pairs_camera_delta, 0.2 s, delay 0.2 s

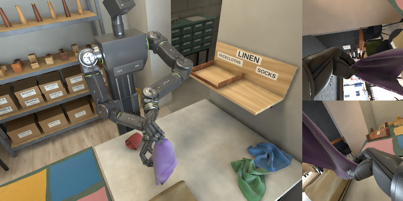R 9 302 868, 54 73 -41, -82 36 -44, 4, tips 13 31 104, 18 47 105, 3 48 105, -10 43 102, -24 44 92. L 36 149 701, 62 75 -22, 60 -28 75, 2, tips 15 -34 103, 18 -49 105, 4 -50 105, -11 -44 102, -23 -45 91. Base. Camera 907, -8 -81 -58

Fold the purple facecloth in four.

R: position x=-35 y=-3 z=-16 rotation rx=-1.7 ry=-14.3 rz=+5.1 grip=-3 thumb thumb_x=+1 thumb_y=+11 thumb_z=-4 index index_x=-1 index_y=-8 index_z=-3 middle middle_x=+0 middle_y=-2 middle_z=-1 ring ring_x=+0 ring_y=+0 ring_z=-1 little little_x=+0 little_y=+0 little_z=+0 | L: position x=+14 y=-4 z=+7 rotation rx=-0.5 ry=-8.2 rz=+5.8 grip=-2 thumb thumb_x=-1 thumb_y=-9 thumb_z=-3 index index_x=-1 index_y=+7 index_z=-2 middle middle_x=+0 middle_y=+3 middle_z=-2 ring ring_x=+0 ring_y=-1 ring_z=+0 | base forward=+0 left=+0 turn_left=+0.0
